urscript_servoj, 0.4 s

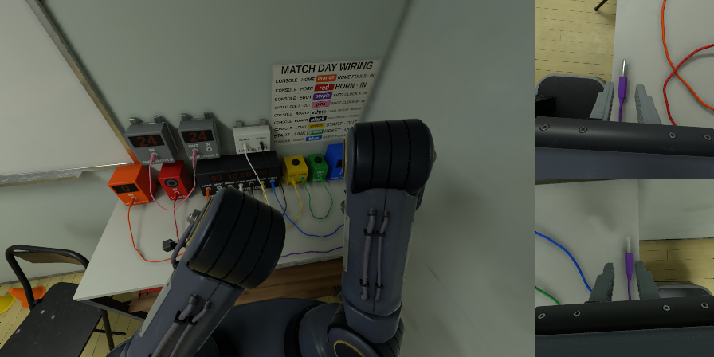R joints -34 35 -66 130 -33 16 96, 325 -403 81, 4 -42 -91, -100 -5 -2, 27. L joints -70 59 -61 129 13 31 96, 322 195 65, 0 42 -91, 100 -1 0, 27. Torso joints 571. Base. Camera 51 -14 725, 68 -11 -72, -16 -99 0
servoj([-0.5926, 0.6066, -1.1526, 2.2631, -0.5733, 0.2729, 1.6691]) # right
rq_move(191) # right
servoj([-1.2165, 1.0336, -1.0644, 2.2550, 0.2229, 0.5435, 1.6790]) # left
rq_move(191) # left
set_torso([0.571])
set_base([0.000, 0.000, 0.0000])

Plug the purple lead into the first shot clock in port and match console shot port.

servoj([-0.5226, 0.6722, -1.1003, 2.2456, -0.5318, 0.2512, 1.6942]) # right
servoj([-1.2179, 1.0333, -1.0650, 2.2562, 0.2226, 0.5431, 1.6790]) # left
set_base([0.000, 0.000, -0.0002])
